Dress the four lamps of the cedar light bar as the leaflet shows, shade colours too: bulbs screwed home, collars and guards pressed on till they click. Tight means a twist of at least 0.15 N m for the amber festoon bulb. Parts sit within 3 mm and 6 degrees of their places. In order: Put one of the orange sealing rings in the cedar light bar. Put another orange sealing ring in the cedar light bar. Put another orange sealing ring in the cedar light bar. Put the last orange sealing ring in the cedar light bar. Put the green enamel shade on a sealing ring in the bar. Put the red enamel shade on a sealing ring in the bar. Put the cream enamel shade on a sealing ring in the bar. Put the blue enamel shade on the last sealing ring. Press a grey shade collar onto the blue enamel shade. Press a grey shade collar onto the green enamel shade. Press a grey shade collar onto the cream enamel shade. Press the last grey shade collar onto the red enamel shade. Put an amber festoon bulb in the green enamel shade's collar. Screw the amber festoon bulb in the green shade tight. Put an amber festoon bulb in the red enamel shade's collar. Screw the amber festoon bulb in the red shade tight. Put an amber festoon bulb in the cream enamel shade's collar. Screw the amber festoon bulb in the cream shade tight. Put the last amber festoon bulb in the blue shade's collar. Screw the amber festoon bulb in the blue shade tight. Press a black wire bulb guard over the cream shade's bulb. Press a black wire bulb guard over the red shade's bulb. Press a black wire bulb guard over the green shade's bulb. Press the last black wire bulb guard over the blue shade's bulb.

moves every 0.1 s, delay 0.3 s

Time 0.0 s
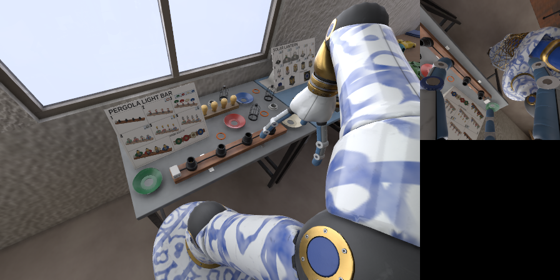C549 R559582328500600499438499421142t500418647i571541647m429541647e532538254

hold
R500497500
R500491500e500491500
R500483500e500482500
R500476501e500477501
R500473500e500478502
R500476500e500479501
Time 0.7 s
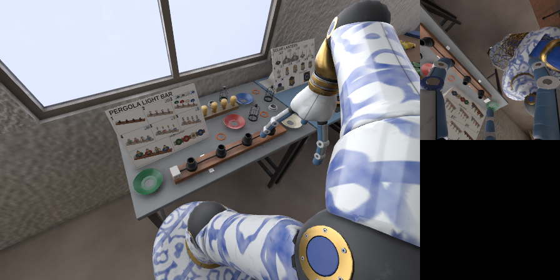C549 R559582328500600499438499421142t500418647i571541647m429541647e532538254

R500480500e500479500
R500481500e500479500
R500485500e500480498
Re501488498
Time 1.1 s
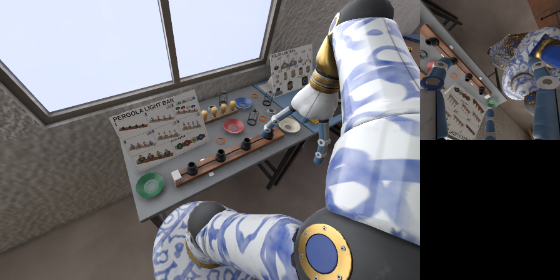C549 R559581328500600499438499421142t500418647i571541647m429541647e532538255

hold
hold
hold
R499499500
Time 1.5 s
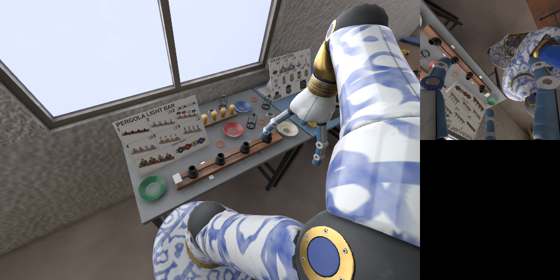C549 R559583328500600499438499421142t500418647i571541647m429541647e533538254

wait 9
B500499499
B503495491
B507488477
R500500502 B511479462
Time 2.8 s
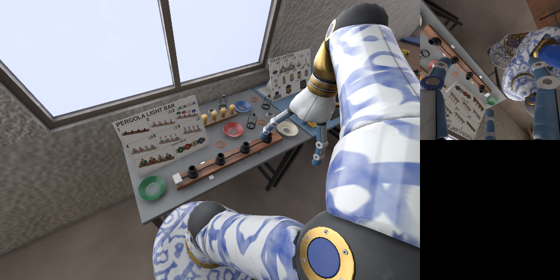C549 R559583328500600499438499421142t500418647i571541647m429541647e533538254

B514471448
B516465438
B518462432
B519462431
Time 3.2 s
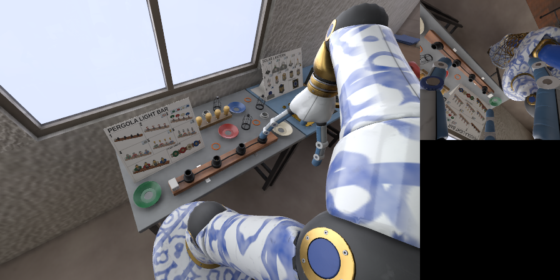C549 R559583328500600499438499421142t500418647i571541647m429541647e533538256

B518464434
B515468441
B513474453
B509482468
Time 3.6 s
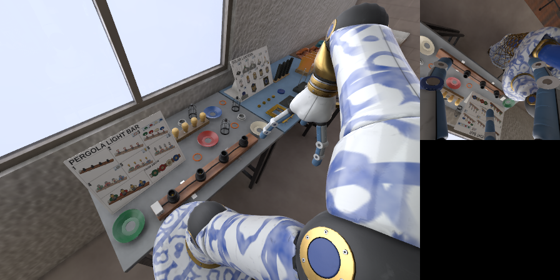C549 R559583328500600499438499421142t500418647i571541647m429541647e533538256

B505491484
hold
hold
hold
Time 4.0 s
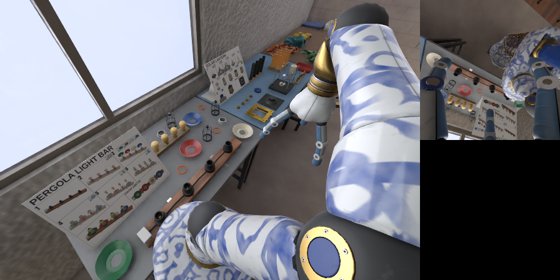C550 R559583328500600499438499421142t500418647i571541647m429541647e533538254

hold
hold
R496501503t500502500i499499500m501499500
R491502508t500507500i494497500m506497500
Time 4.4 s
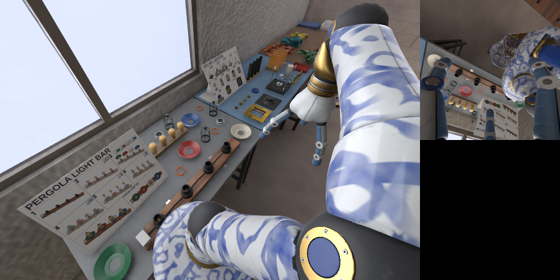C549 R559583328500600499438499421142t500418647i571541647m429541647e532538254

R483504515t500512500i490494500m510494500
R476505521500501500500t500511500i490495500m510495500
R469507527500502500500t500509500i491495500m509495500
R463508530500503500500t500506500i491495500m509495500
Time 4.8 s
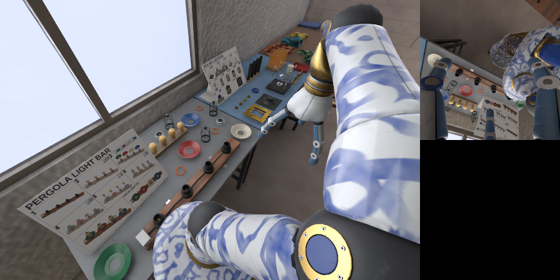C549 R556583331500600499438499421139t500423647i567539647m433539647e532537256

R461509531501504500500t500505500i491494500m509494500
R460509530501505501500t500505500i491495500m509494500
R459509529501506501500t500506500i491495500m509495500
R457509529501507500500t500507500i491495500m509495500
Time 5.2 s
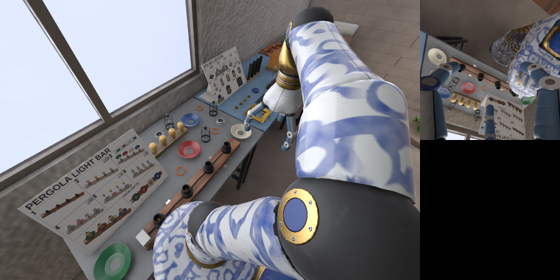C549 R543587342500600498435499424113t500434647i555532647m445532647e527533265

R455509528501508500500t500508500i490494500m510495500
R452509528501509501500t500508500i490494498m510494498
R450510528501509501500t500508499i490494493m510494493
R447511528501509501500t500508499i496497497m504497497
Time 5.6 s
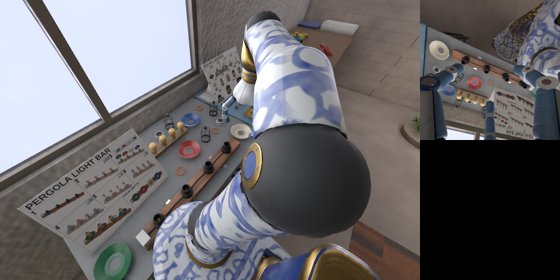C549 R525591354501600498429499430092t500442647i545526647m455526647e518529275

R445511527501509501500t500508499i496498495m504498495
R442511526501509501500t500511494
R441511523501509501500t500503500i494497498m506497498
R440511521501510501500t500514498i483490493m517490493
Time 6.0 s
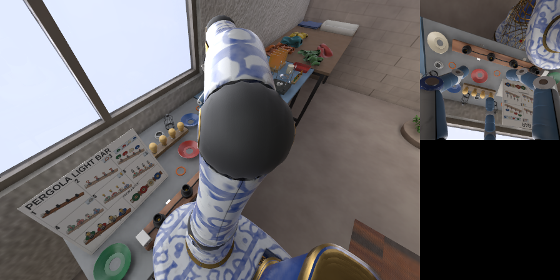C549 R503596366500600499420499440070t500451646i535520643m465520643e506528287

R439511519501510501500t500503497i501500500m499500500
R439511517501509501500t500510496i494496497m506496497
R438511514501509501500t500495499i510506503m490506503
R438511512501510501500t500497499
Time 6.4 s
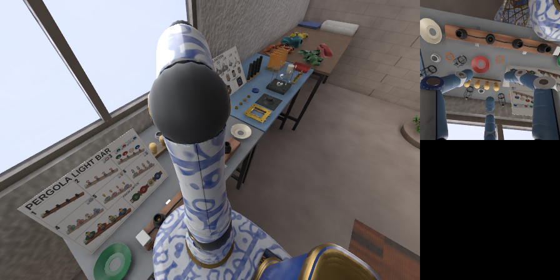C549 R478601376501600499412500452048t500462644i525515638m475515638e491530298

R437511510501510501500i507504502m493504502
R436512508501509501500
R436512505501509501500
R436511503501509501500t500501499
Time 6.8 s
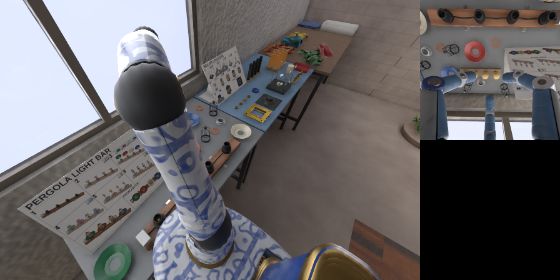C549 R452606381501600499406500465058t500462641i532518640m468518640e476536306

R437512502501510502500
R437514500501510502500
R438518497501508501500t500499501
R441523495500507501500e466534510
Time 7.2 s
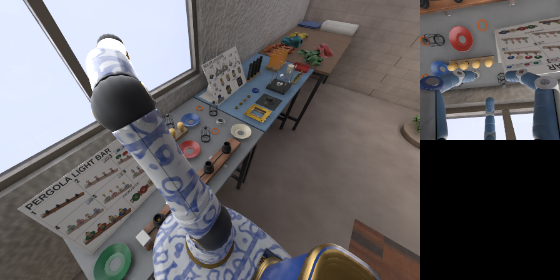C549 R425611383501600499402501478060t500462640i533519640m467519640e461545313

R448532495500506501500
R454541495501504501500
R460548495501502502500
R464551495501501502500
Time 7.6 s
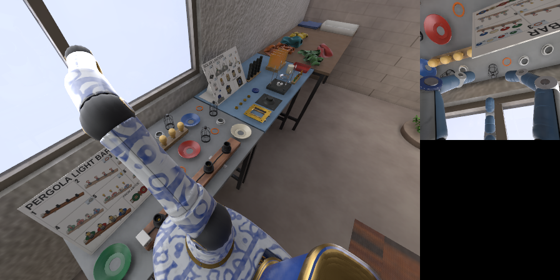C549 R399620382501600499400501491061t500462640i533519640m467519640e447560318

R471555496
R477558497500501501500
R484560498
R489560499
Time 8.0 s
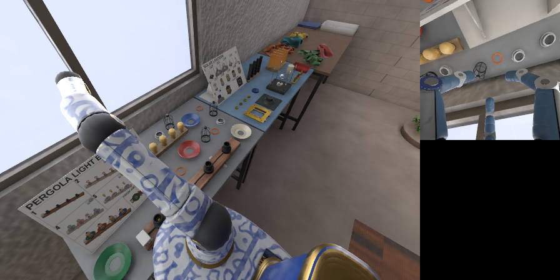C549 R383641379501600500400501494061t500462641i533519640m467519640e438575321

R494553499
R497544500e492522500
R498533500
R499522500
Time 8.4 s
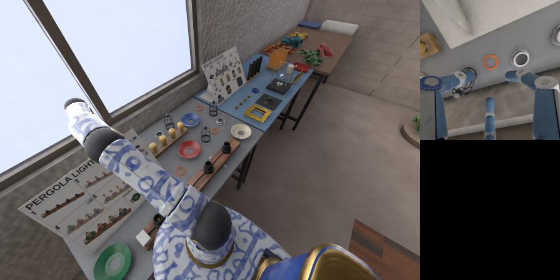C549 R377667378501600499400501495061t500462641i533519640m467519640e433588323

R500512501
R501506501
hold
hold
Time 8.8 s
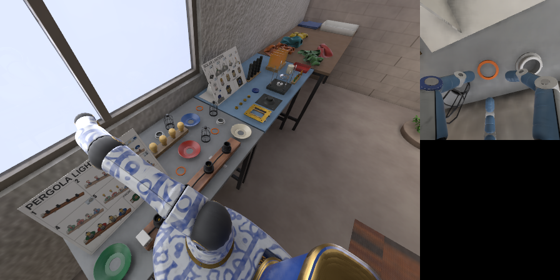C549 R376679378500600500400500495061t500462641i533519640m467519640e431593323

hold
hold
hold
hold
hold
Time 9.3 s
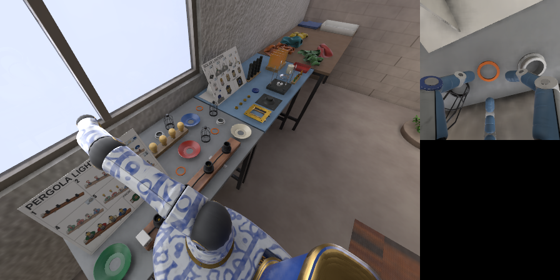C549 R376680378500600500400500495061t500462641i533519640m467519640e431594323

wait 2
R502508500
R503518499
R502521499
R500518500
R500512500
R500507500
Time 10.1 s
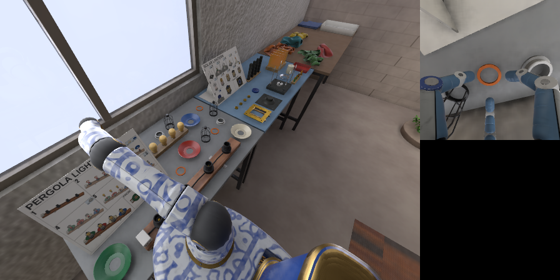C549 R377686378500600500400500495061t500462641i533519640m467519640e431596323

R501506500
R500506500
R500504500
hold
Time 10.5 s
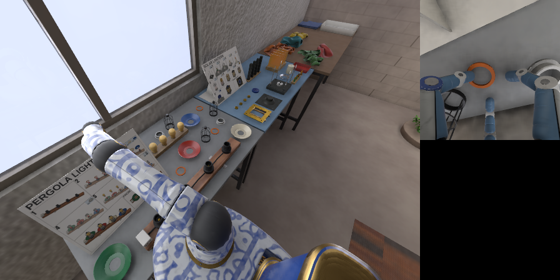C549 R377690378500600500400500495061t500462641i533519640m467519640e430599324

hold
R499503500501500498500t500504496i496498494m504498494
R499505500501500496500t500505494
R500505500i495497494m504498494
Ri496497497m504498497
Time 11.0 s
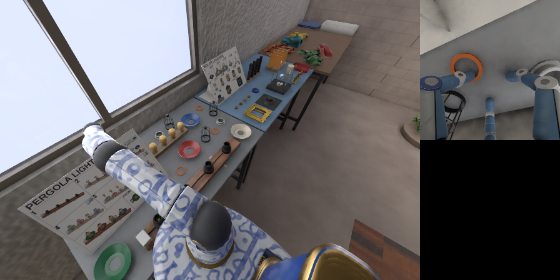C549 R377691378501600500400501495061t500462640i533519640m467519640e430600324

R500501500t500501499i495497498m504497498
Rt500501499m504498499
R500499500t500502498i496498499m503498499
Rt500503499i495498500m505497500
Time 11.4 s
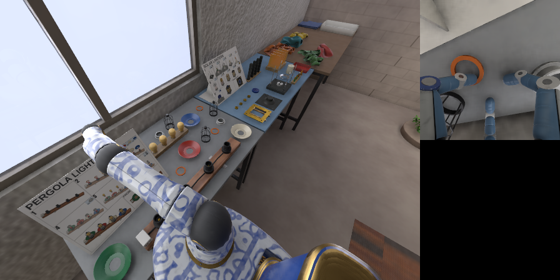C549 R377693378504600501400504495049t500467634i528516633m472516634e430603325

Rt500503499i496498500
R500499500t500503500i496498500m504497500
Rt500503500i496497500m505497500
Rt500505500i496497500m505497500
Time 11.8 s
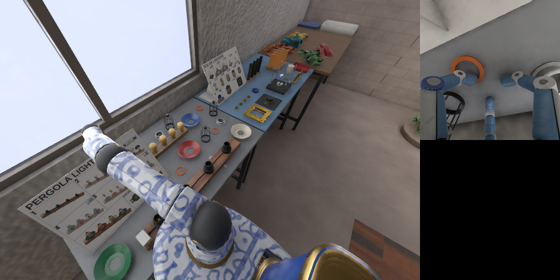C549 R377693378504600501400504495040t500469633i523513632m477513633e430603324

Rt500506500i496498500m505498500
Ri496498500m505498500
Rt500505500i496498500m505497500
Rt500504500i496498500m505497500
